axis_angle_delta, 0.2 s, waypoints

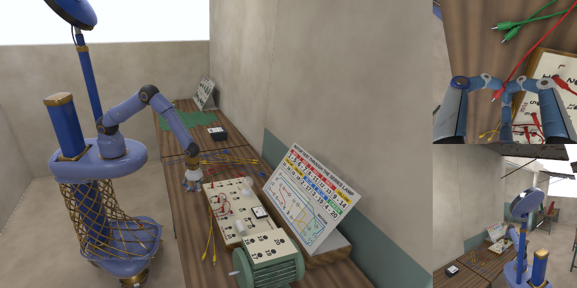R 534 -154 67, 2 2 -100, 100 -2 2, 6, tips 0 -13 130, 6 7 129, -7 8 129. Base. Camera 674 -1172 909, -3 88 -48, 100 3 1

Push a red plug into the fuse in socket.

position: 5.0 0.2 7.0; rotation: 0.49 -0.71 -0.51 20.3; gripper: 0.0; thumb: 0.0 1.3 -0.8; index: -1.1 -1.0 -1.2; middle: 1.2 -1.1 -1.2
base: 0.0 0.0 0.0
